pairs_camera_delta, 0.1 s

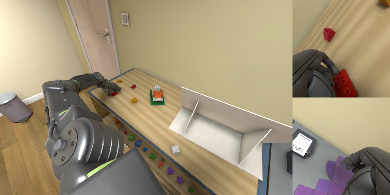R 570 247 76, 0 74 67, 82 -39 43, 81, tips 13 -10 103, 18 89 104, 3 90 105, -11 90 102, -24 88 86. L -235 -26 864, -7 68 73, -76 44 -48, 34, tips 12 -7 93, 12 -71 93, 5 -37 62, -8 -33 56, -18 -33 50. Base. Head 55 42. Camera 571, 0 -74 -67

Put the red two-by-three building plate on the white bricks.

R: position x=+0 y=+0 z=+0 | L: position x=-1 y=+5 z=+2 rotation rx=-0.2 ry=-0.1 rz=+0.2 grip=+1 thumb thumb_x=+0 thumb_y=+0 thumb_z=+0 index index_x=+0 index_y=-1 index_z=+1 middle middle_x=+0 middle_y=+0 middle_z=+1 ring ring_x=+0 ring_y=+0 ring_z=+0 little little_x=+0 little_y=+0 little_z=-1 | base forward=+0 left=+0 turn_left=+0.0
